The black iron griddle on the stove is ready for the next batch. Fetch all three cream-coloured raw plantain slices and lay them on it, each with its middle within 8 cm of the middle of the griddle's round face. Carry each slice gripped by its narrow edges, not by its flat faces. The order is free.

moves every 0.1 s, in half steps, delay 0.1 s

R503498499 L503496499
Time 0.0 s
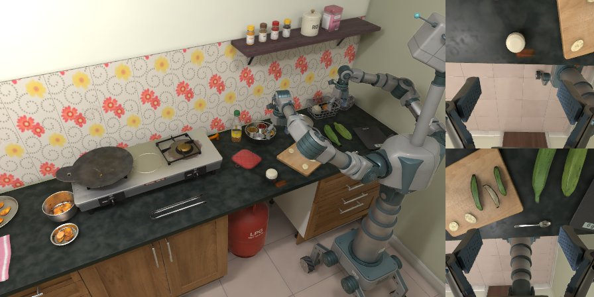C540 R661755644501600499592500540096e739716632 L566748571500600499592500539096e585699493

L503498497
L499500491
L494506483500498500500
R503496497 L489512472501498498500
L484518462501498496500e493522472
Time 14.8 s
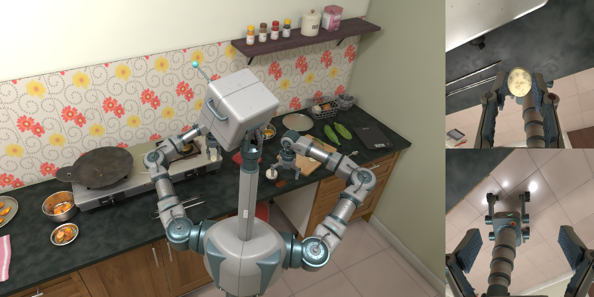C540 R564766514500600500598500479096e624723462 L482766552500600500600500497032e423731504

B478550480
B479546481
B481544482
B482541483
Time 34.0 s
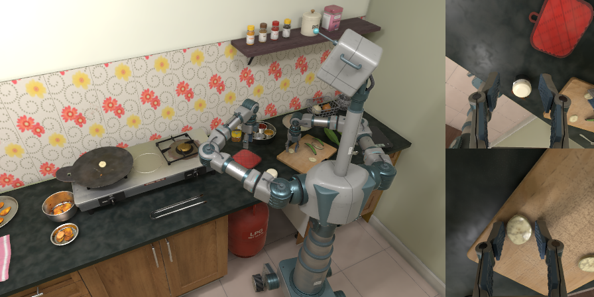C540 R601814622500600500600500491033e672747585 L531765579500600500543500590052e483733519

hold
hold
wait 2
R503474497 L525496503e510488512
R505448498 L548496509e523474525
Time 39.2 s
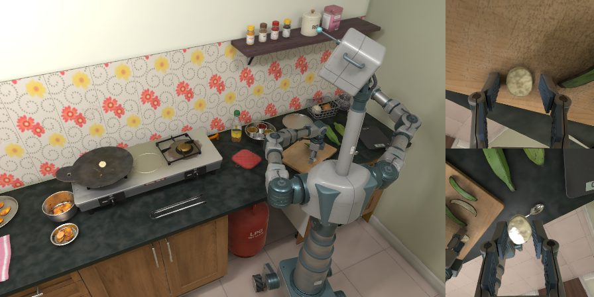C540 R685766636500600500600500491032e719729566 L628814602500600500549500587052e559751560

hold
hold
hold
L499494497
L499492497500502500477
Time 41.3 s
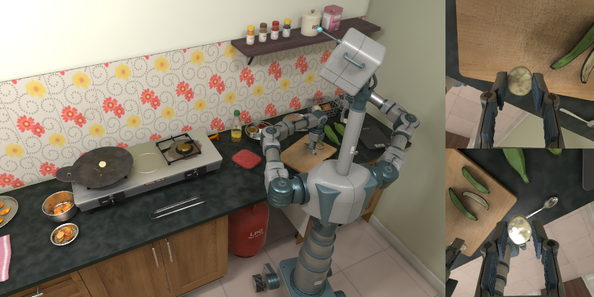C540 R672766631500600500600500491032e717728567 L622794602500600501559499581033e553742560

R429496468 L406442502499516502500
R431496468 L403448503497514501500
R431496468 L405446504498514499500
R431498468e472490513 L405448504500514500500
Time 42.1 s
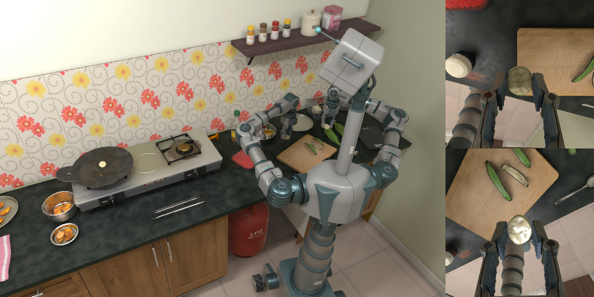C540 R640766617500600500600500491032e705725574 L580770604500600500576499565033e521730551

R473496486 L461476501500508500500
R486496491 L481488499
hold
hold
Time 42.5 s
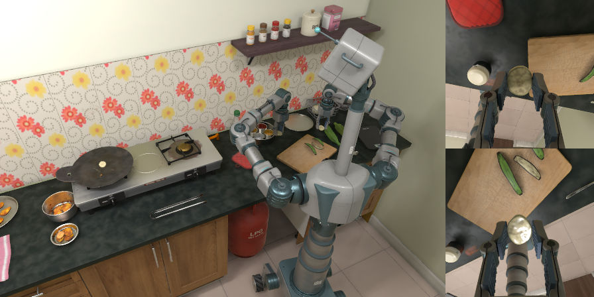C540 R635766615500600500600500491032e703724574 L573766605500600500580499561033e518728549

hold
L499496497
hold
B500502500
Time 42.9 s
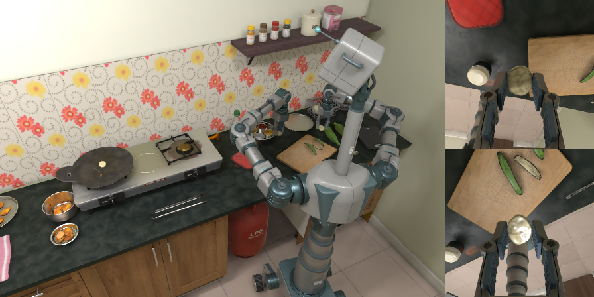C540 R635766615500600500600500492032e703724574 L573766605500600500579500561033e518728549

B499509501
B498518503
B498528504
B497537505
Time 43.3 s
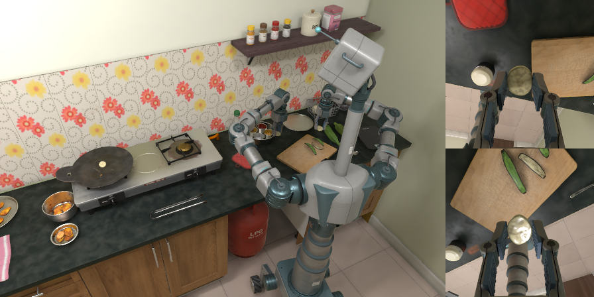C540 R629766614499600500600501492032e695724573 L568766603499600500579500561033e510728546

B496545507
B495551508
B495556509
B495560510
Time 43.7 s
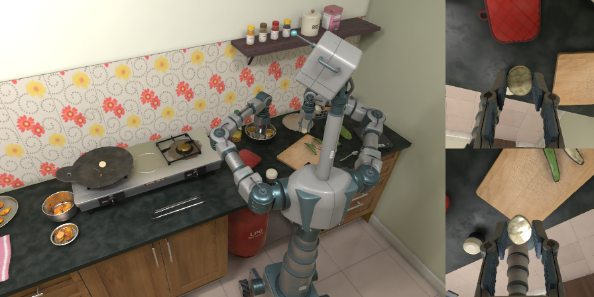C540 R602766607500600500600500495032e670724569 L541766594500600500577499563033e486728536

B494564510
B493566510
B494566511
B494567511
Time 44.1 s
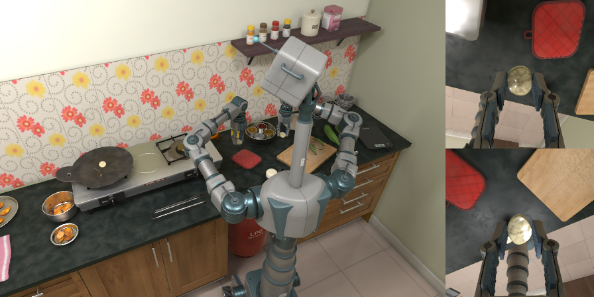C540 R571766597500600500600500498032e641724561 L510766583500600500575500566033e458728524

B494565510
B494562510
B495557509
B495551508
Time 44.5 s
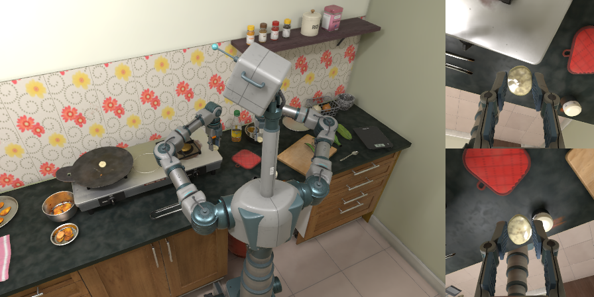C540 R540766587500600500600500501032e613724553 L480766571501600500573499568033e431728511

B496544507
B497536506
B498527505
R510500502 B498518503
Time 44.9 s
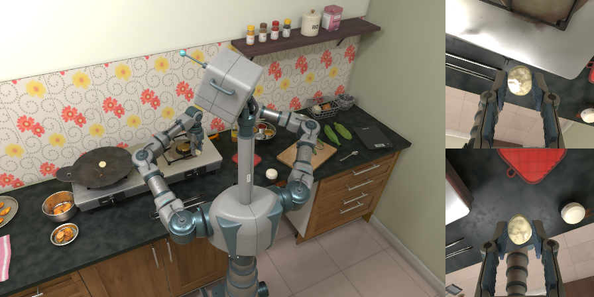C540 R522765581501600500600499503032e596725548 L462766563501600500572499569033e415728503

B499509501
B500505501
B500509502
B500519502
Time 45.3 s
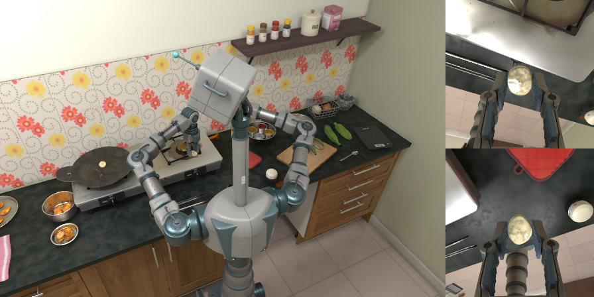C540 R520766580499600500600501503032e592725547 L460766562500600500572500570033e411728501

B501530504
B501540505
B501547506
B501552508
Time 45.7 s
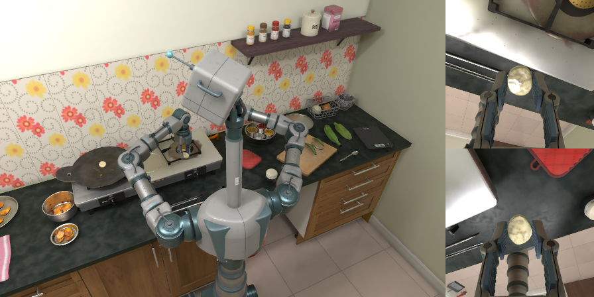C540 R506766576499600499600501504032e579724545 L446766558499600500571500571033e399728495

B501557509
B501561509
B501564509
B500565510
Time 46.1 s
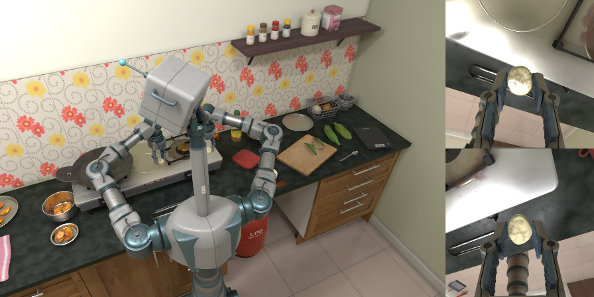C540 R472766566500600500600500508032e545724537 L413766545500600500569500573033e366728481

B500567510
B501567510
B501565510
B501561509
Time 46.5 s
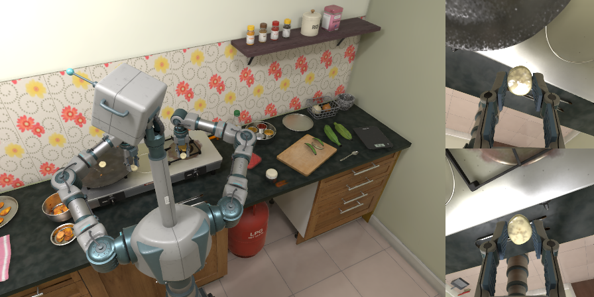C540 R440766555500600500599500511032e514724528 L382766533500600500566499575033e338728468

B501556509
B501550508
B500543507
B500536505
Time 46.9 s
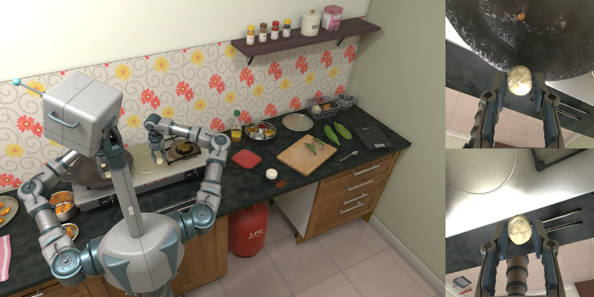C540 R415766546500600500599500513032e491725521 L357766522501600501565499576033e316728457

B501526504
B501517503
B500507501
hold
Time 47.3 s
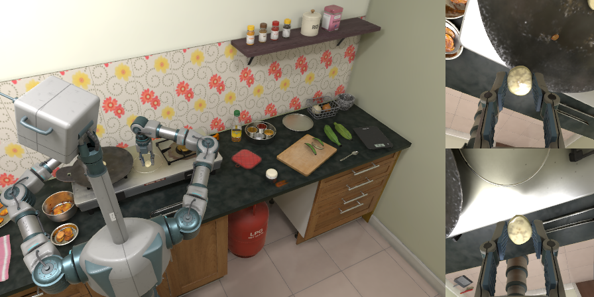C540 R406766542501600500599499514032e484725518 L349766518501600500564499577033e309728453

hold
hold
hold
hold
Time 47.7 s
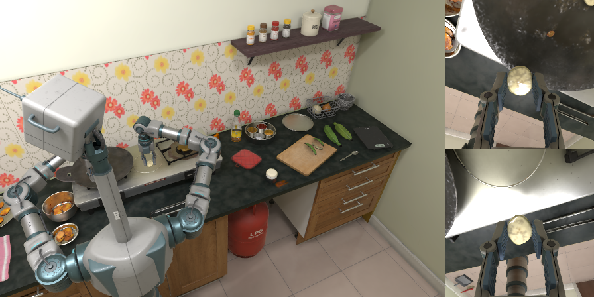C540 R409766543500600500599500514032e484725518 L351766519500600500564500577033e309728453

hold
hold
hold
hold
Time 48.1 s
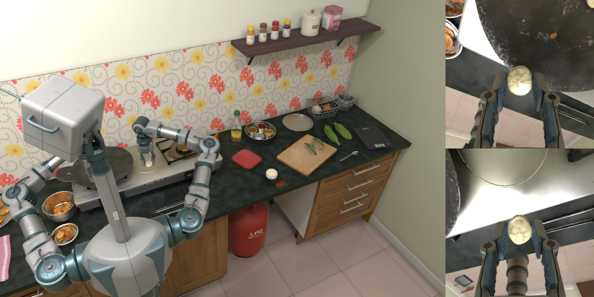C540 R408766543500600500599500514032e483724518 L350766519500600500564500577033e308728452

L491502512
L479506529
L469512544
L463518555
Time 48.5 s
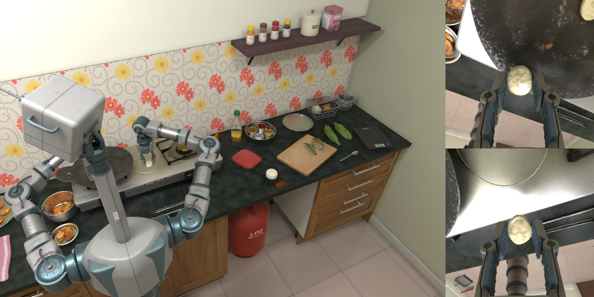C540 R408766543500600500599500514032e483724518 L346768525500600500564500577033e311729455

L463524555
L465524549
L474518535
L483512524
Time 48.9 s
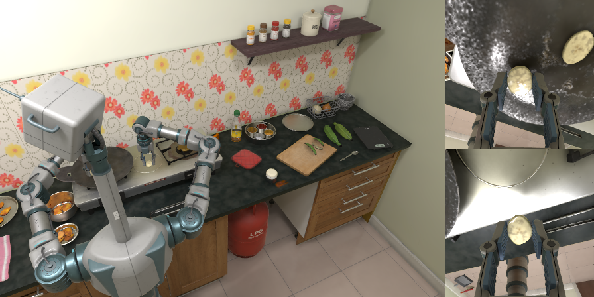C540 R408766543500600500599500514032e483724518 L339773536501600500564500577033e318732460

L492506510
hold
hold
hold
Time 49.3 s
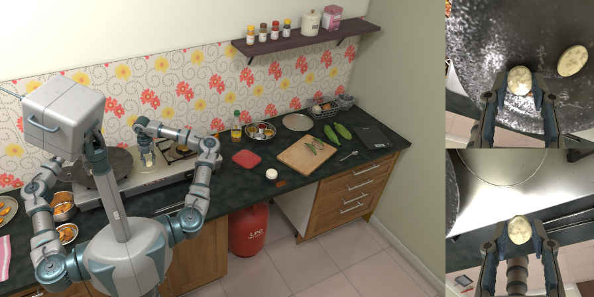C540 R408766543500600500599500514032e483724518 L338774538500600501564500577033e319733461

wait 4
L499498497
L503502499
L506504500
L506504502
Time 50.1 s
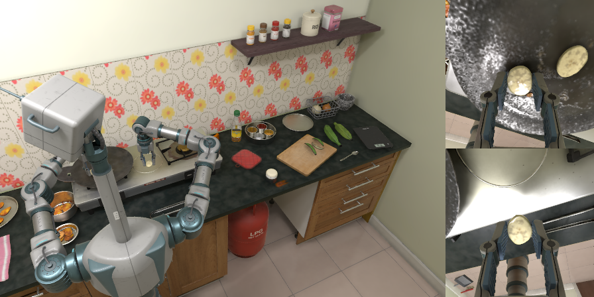C540 R408766543500600500599500514032e483724518 L338775539500600500564500577033e320733461

L506504502
L504504499500500500500
L503504499
L501506498
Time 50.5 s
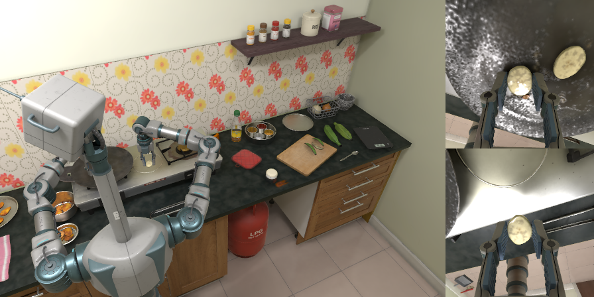C540 R408766543500600500599500514032e483724518 L339776540500600500564500577033e321734462

L501508498
L499508496
L499496496
hold
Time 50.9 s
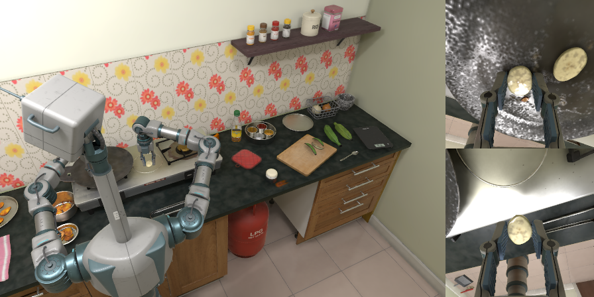C540 R408766543500600500599500514032e483724518 L340777540500600500564500577033e321735462

hold
hold
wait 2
L498498495500500500510
L498498495500500500509
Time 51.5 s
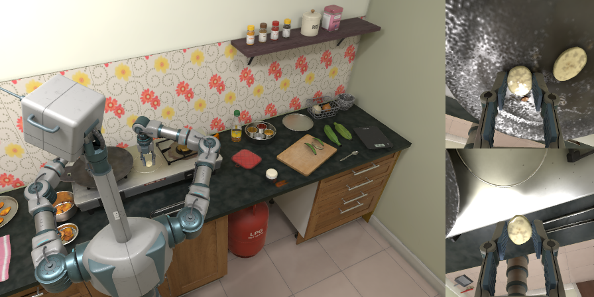C540 R408766543500600500599500514032e483724518 L340777540500600500564500577033e321735462

hold
hold
hold
hold
R486498497 L499484496
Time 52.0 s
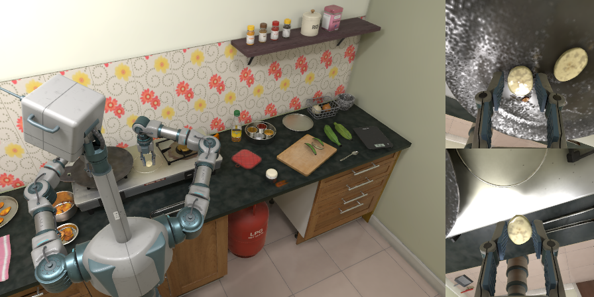C540 R408766543500600500599500514032e483724518 L339778540500600500564500577042e321735462

R473498499 L499470496500500500540
R458500500 L497460490500500500540
R448502502 L492458480500500500540
R433502503 L481462459500500500537
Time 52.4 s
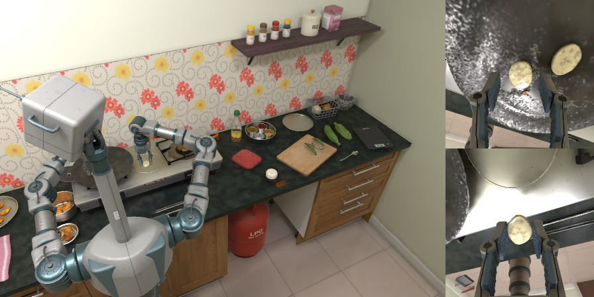C540 R401766543500600499599500514032e475724519 L339771539500600500564500577068e320731461

R422502504 L465470438
R411504504 L455478426
R407508504 L450486420e429498442
R405512504 L451488418e433494437
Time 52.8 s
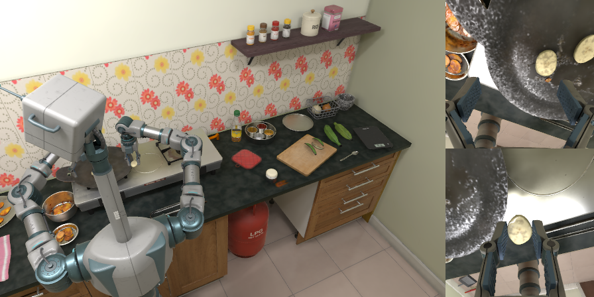C540 R384768545500600499599500514032e456725519 L332766526500600501564500577096e305730450

R406514506 L452488421e442486436
R415516505 L456488427e450486437
R427522503 L463492433
R445518505 L473490450
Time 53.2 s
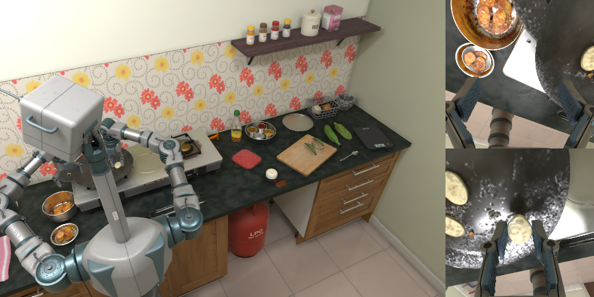C540 R364772547501600499599499514032e434727514 L321764509500600501564500577096e292728435

R466514505 L484494467
R487506502 L495496483
hold
hold
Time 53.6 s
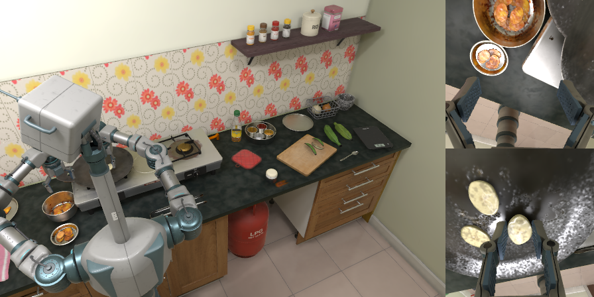C540 R356775547500600500599500514032e428729512 L318764503500600500564500577096e290728431

L504496499500500500500
hold
hold
R505498498 L504498499
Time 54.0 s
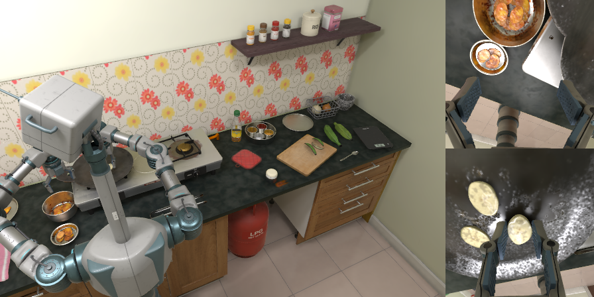C540 R356775548500600500599500514032e428729512 L318764504500600500564500577096e290728431

R507498498 L506496500
hold
hold
L503498499
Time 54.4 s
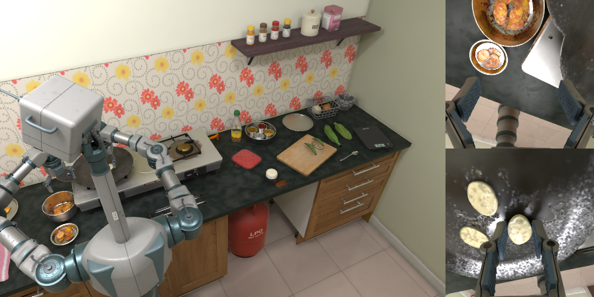C540 R357775548500600500599500514032e429729512 L318763504500600500564500577096e290728432

hold
R505498498
R507502498
R509506499
R509506499
R509506499 L503496499
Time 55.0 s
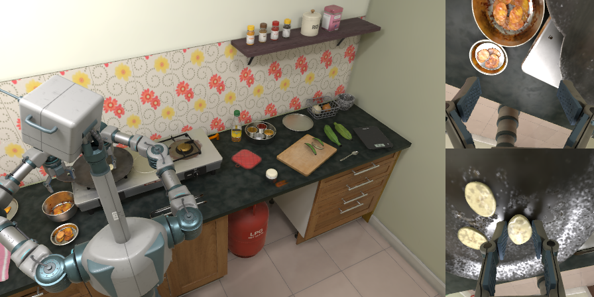C540 R357776548500600500599500514032e430730513 L318764504500600500564500577096e290728432

R506506500
R504508499
R503508497
R503508497
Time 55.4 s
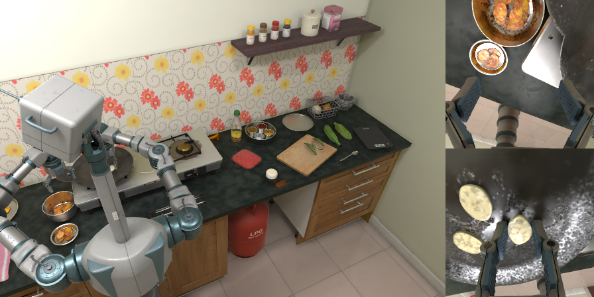C540 R358778548500600500599500514033e431730513 L318764504500600500564500577096e290728432

R503498497
hold
hold
hold
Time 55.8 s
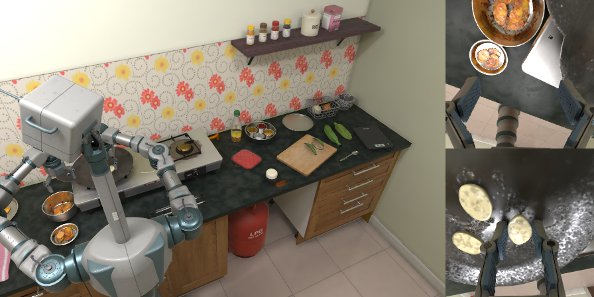C540 R358778548500600500599500514033e430730513 L318764504500600500564500577096e290728432

hold
hold
R505498498500500500510
R505498498500500500509
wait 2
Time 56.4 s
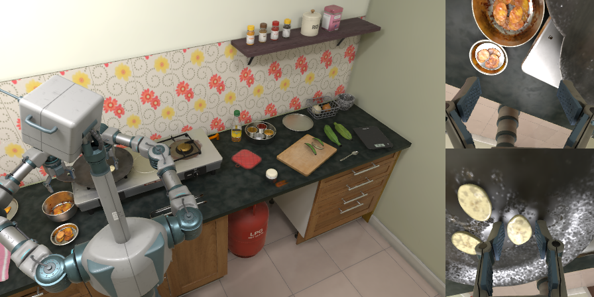C540 R358778548500600500599500514042e431731513 L318764504500600500564500577096e290728432

hold
hold
R503482497
R503468497500500500540
R509458493500500500540
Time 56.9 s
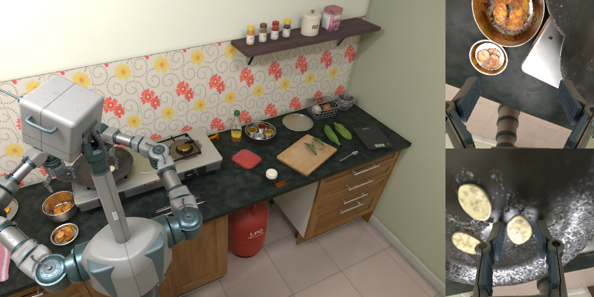C540 R358776548500600500599500514042e430729512 L318764504500600500564500577096e290728432

R516454485500500500540
R535454468500500500540
R550456450500500500526
R562460440499500502500
